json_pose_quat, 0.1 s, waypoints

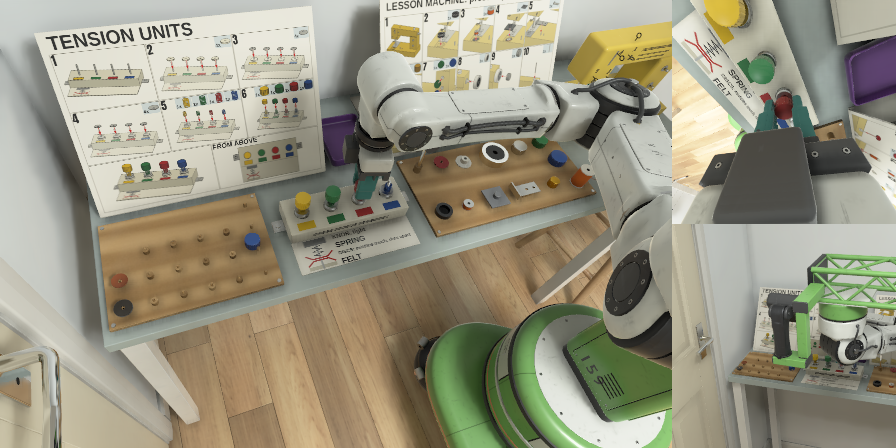R 451 -401 65, 0 0 -100, -21 -98 0, 25. Base. Camera 722 42 704, -26 -49 -83, -95 30 12
{"arm": {"position": [0.451, -0.401, 0.065], "rotation": [0.001, -0.994, 0.107, 0.002], "gripper": 0.025}, "base": [0.000, 0.000, 0.000]}

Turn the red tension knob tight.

{"arm": {"position": [0.452, -0.401, 0.065], "rotation": [0.001, -0.827, 0.562, 0.002], "gripper": 0.019}}
